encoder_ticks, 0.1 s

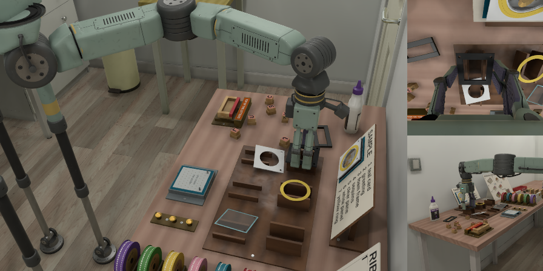R joints -43 95 95 69 83 87 -26, 850 94 747, 0 0 -100, -1 -100 0, 72. Torso joints 560. Base. Camera 906 -689 1391, -29 74 -61, 95 31 -7
1557,3129,3129,2839,2998,3039,1758,72,560,0,0,2048

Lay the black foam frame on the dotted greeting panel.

1557,3133,3127,2839,2995,3042,1758,71,560,0,0,2048
